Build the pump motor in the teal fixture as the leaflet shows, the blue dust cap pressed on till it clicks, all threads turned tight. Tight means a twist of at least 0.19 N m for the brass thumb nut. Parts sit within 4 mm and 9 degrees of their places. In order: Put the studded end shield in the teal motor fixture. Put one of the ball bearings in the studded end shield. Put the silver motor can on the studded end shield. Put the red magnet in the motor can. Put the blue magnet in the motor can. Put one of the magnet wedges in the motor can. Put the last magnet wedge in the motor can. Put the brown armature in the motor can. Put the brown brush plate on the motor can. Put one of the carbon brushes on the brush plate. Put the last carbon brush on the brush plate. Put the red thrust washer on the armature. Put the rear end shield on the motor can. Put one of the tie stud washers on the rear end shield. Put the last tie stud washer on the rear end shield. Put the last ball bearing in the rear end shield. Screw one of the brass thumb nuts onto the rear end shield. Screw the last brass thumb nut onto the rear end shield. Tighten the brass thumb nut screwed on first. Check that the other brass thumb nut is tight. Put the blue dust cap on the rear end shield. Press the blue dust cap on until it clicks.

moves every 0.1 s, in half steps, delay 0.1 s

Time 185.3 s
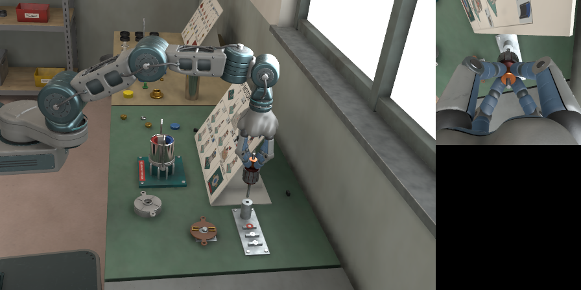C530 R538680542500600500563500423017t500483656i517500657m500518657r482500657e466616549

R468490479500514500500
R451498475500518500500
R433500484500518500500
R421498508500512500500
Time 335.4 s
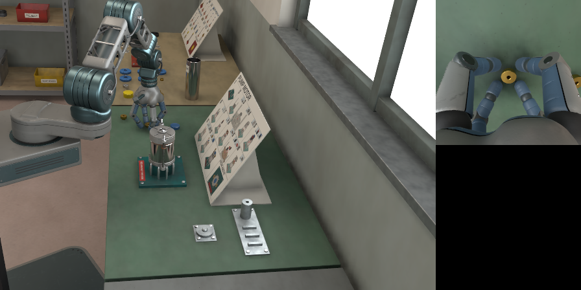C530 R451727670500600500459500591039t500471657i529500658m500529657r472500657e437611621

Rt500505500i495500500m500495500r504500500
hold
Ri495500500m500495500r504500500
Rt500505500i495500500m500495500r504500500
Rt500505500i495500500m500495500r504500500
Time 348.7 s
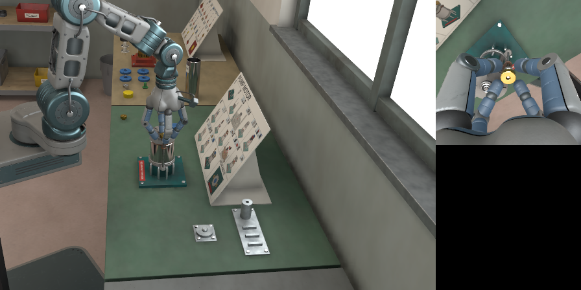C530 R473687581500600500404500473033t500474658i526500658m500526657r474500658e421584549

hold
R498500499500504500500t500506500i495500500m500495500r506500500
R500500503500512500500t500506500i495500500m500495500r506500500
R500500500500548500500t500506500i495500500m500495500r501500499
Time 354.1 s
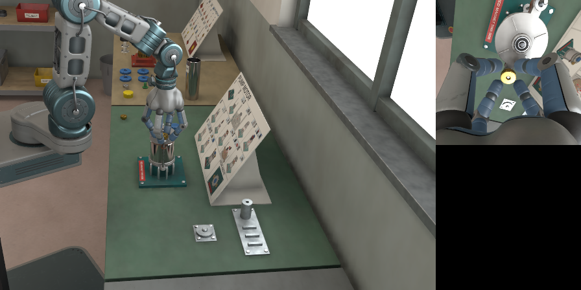C530 R473688581500600500599500486033t500474658i526500657m500526657r473500658e420584551

R500500500500396500500
R500500500500396500500
R500500500500394500500
R500498500500394500500
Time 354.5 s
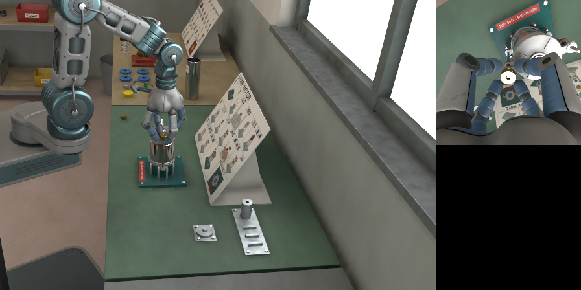C530 R473688581500600500581500559033t500474658i526500657m500526657r473500658e420584550

R500498500500396500500
R500500500500396500500
R500500500500396500500
R500500500500394500500
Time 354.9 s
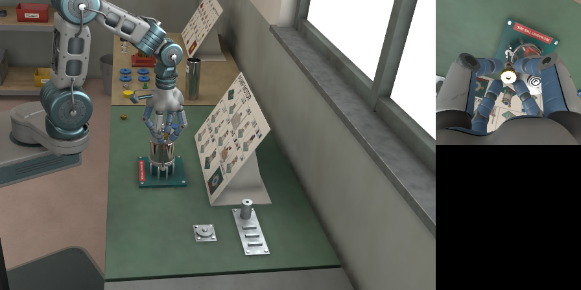C530 R473688581500600500516500599033t500474658i526500657m500526657r473500658e420584550

R500500500500394500500
R500500500500396500500
R500500500500396500500
R500500500500396500500
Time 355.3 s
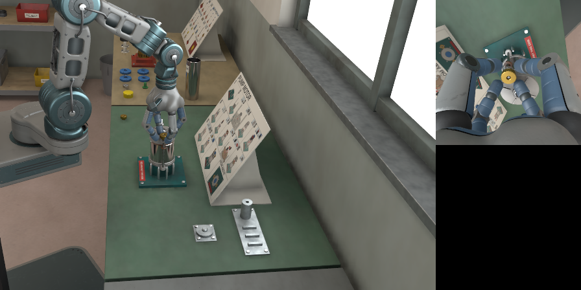C530 R473688581500600500442500582033t500474658i526500657m500526657r473500658e421584550

R500500500501396498500
R500500500501394498500
R500500500500394500500
R502500501500402500500e501508493
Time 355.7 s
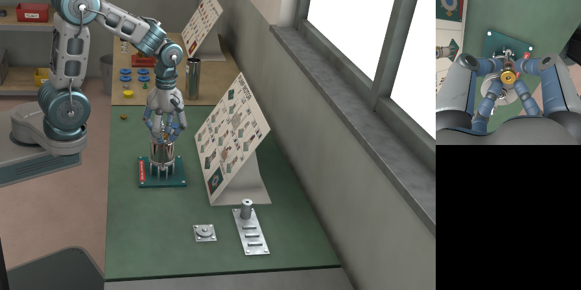C530 R473688581500600500402500518033t500474658i526500657m500526657r473500658e420584549

R500500500500438500500
hold
hold
hold
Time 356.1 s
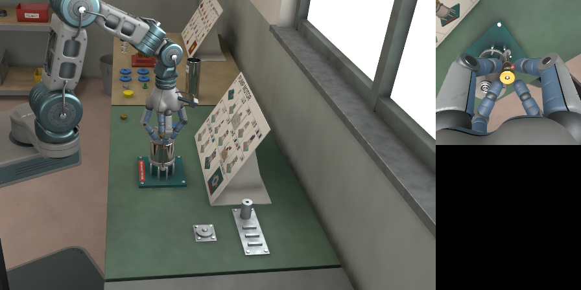C530 R473688581500600500404500471033t500474658i526500657m500526657r473500658e421585549

R500498500t500506500i496500501m500496501r506500500
R500498500500502500500
R502500501500504500500t500506499i496500500m500496500r506500499
R500500500500512500500t500506500i494500500m500494500r506500500
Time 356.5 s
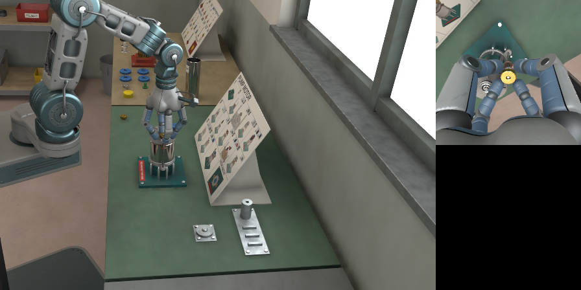C530 R473687581500600500404500472027t500478658i524500658m500524658r477500658e420585549

R500500500500546500500t500506500i494500500m500494500r506500500
R500500500500582500500t500501500r501500500
R500502500500600500500t500504497i495500497m500494497r506500497
R500502500500604500500t500512493i483500490m500483490r517500490
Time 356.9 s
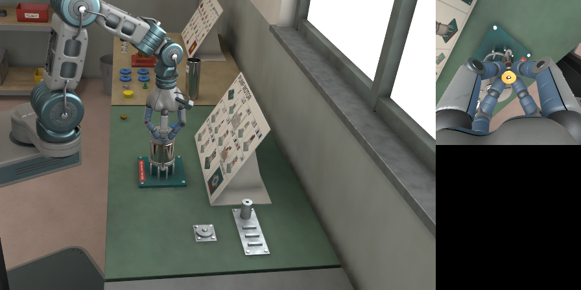C530 R473687581500600500400500504020t500482659i520500659m500521659r480500659e420585549

R500502500500606500500t500519490i474500484m500473484r528500484
R500500500500606500500t500521489i471500482m500470481r530500481
R500498500500604500500t500520489r529500482
R499500502500604500500
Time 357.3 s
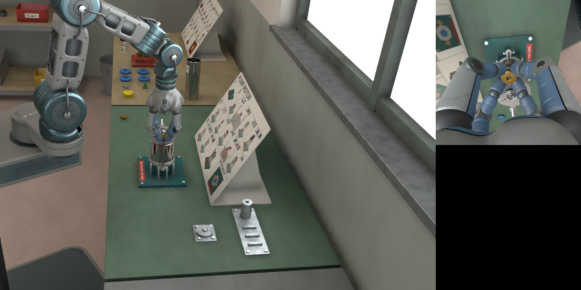C530 R473688581500600501432500573017t500483657i518500657m500519657r482500657e420585549

R499500502500604500500
R502498501499604502500
R502498501499604502500
R502500501500606500500
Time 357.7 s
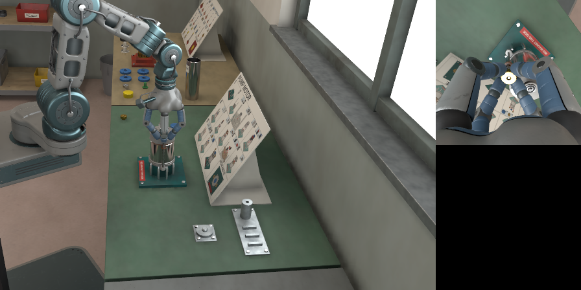C530 R473688581500600500501500600017t500483657i518500657m500519657r482500657e421584550

R502500501501606498500
R502498501500604500500
R502498501500604500500e503502497
R502500501500604500500
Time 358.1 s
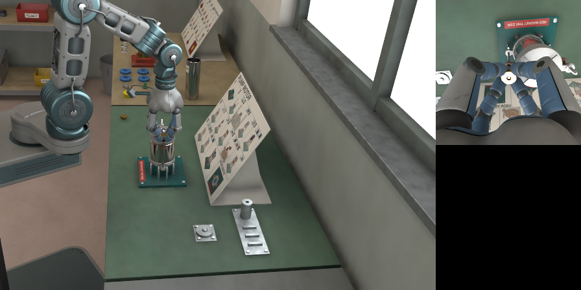C530 R473688581500600500571500571017t500483657i518500657m500519657r482500657e420584550

R502500501501604498500
R502500501500606500500
R503498500500606500500
R503500500500604500500
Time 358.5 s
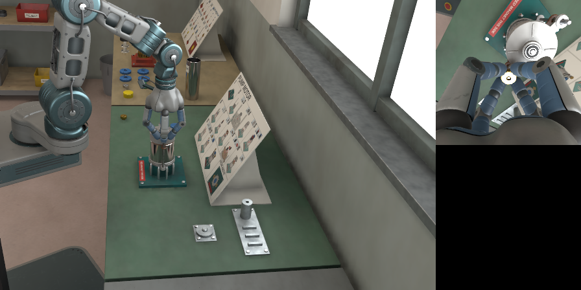C530 R473688581500600500600500501017t500483657i518500657m500519657r482500657e421584550

R503500500500604500500
R503500500500606500500
R503500500500606500500
R501500498498604499500
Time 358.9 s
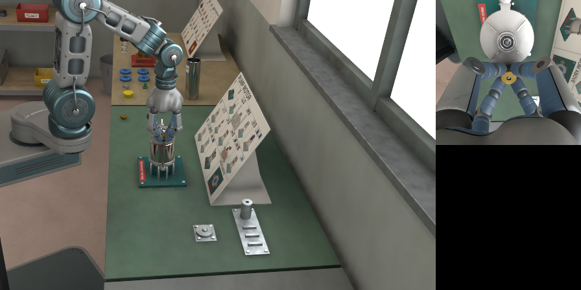C530 R473688581499600500572500431017t500483657i518500657m500519657r482500657e421583551

R501500498498604499500e498502496
R501500498500606500500
R501500498501606498500
R501500498500604500500
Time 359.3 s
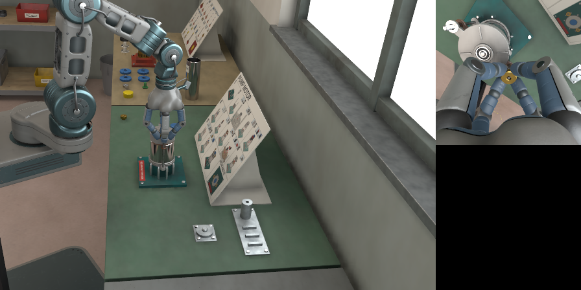C530 R473688581500600500504500400017t500483657i518500657m500519657r482500657e421584551

R501500498500604500500
R501500498500598500500
R501500498500562500500
R498500499500524500500
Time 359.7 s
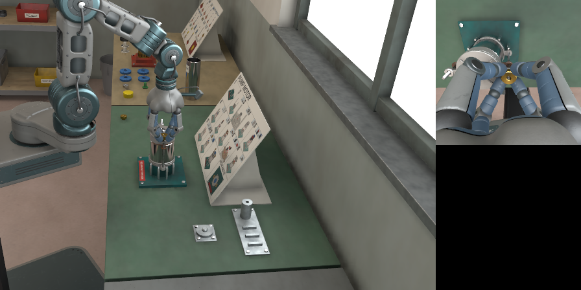C530 R473688581500600501435500424017t500483657i518500657m500519657r482500657e420583552

hold
hold
R500500500499496502500t500514492i478500487m500477487r522500487
R500500500500488500500t500505498i492500497m500492497r508500497
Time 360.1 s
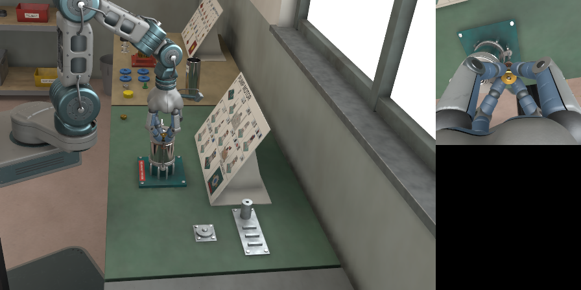C530 R473688581500600501427500432017t500483657i518500657m500519657r482500657e420583552

R498500499500452500500t500499500i501500500m500501500r499500500
R498500499500412500500t500497500i503500500m500503500r497500500
R500500500500390500500t500495499i505500499m500505499r495500499
R501500498500388500500t500493499i507500499m500507499r493500499
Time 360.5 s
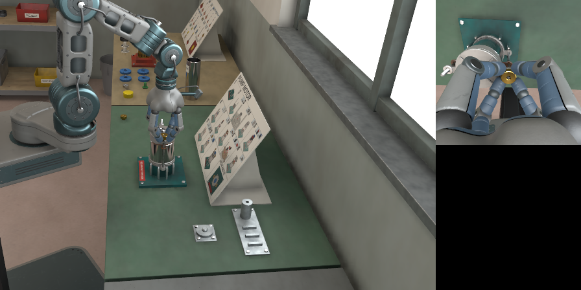C530 R473688581500600500454500411021t500481657i520500658m500521658r480500658e420583552

R500500500500388500500t500493500i506500500m500506500r494500500
R500500500500388500500t500497500i503500500m500502500r497500500
R500500500500388500500t500499501
R500500500500388500500
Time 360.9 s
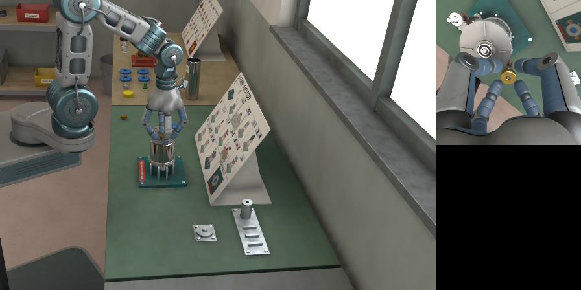C530 R473688581500600500534500406034t500473657i526500657m500527657r474500657e420584552

R500500500500388500500
R500500500500388500500
R500500500500388500500
R500500500500388500500i500500501
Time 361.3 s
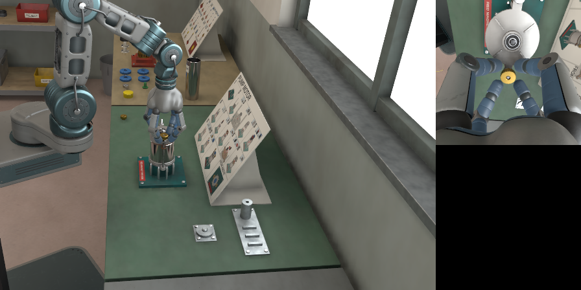C530 R473688581500600500592500462034t500474658i526500657m500526657r474500657e420584551

R500500500500388500500
R500498500500388500500
R500498500500388500500
R500500500499388502500
